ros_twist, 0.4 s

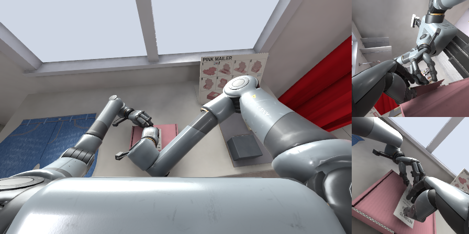R 318 123 116, 2 1 -100, 100 5 2, 20, tips 16 29 124, 25 65 125, 6 65 124, -14 65 121. L 390 142 115, -54 -74 -40, 8 43 -90, 14, tips 17 -31 123, 25 -63 125, 6 -62 124, -13 -40 67. Base. Camera 119 0 667, 52 0 -85, 0 -100 0

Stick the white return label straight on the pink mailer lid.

right_twist: {linear: {x: -0.002, y: -0.001, z: -0.025}, angular: {x: 0.00, y: 0.00, z: 0.00}}
right_gripper: {position: 0.020}
right_thumb: {thumb_x: 0.000, thumb_y: 0.000, thumb_z: 0.000}
right_index: {index_x: 0.000, index_y: 0.000, index_z: 0.000}
right_middle: {middle_x: 0.000, middle_y: 0.000, middle_z: 0.000}
right_ring: {ring_x: 0.000, ring_y: 0.000, ring_z: 0.000}
left_twist: {linear: {x: 0.000, y: 0.000, z: 0.000}, angular: {x: 0.00, y: 0.00, z: 0.00}}
left_gripper: {position: 0.015}
left_thumb: {thumb_x: 0.000, thumb_y: 0.000, thumb_z: 0.000}
left_index: {index_x: 0.000, index_y: 0.000, index_z: 0.000}
left_middle: {middle_x: 0.000, middle_y: 0.000, middle_z: 0.000}
left_ring: {ring_x: 0.000, ring_y: 0.000, ring_z: 0.000}
cmd_vel: {linear: {x: 0.000, y: 0.000}, angular: {z: 0.000}}
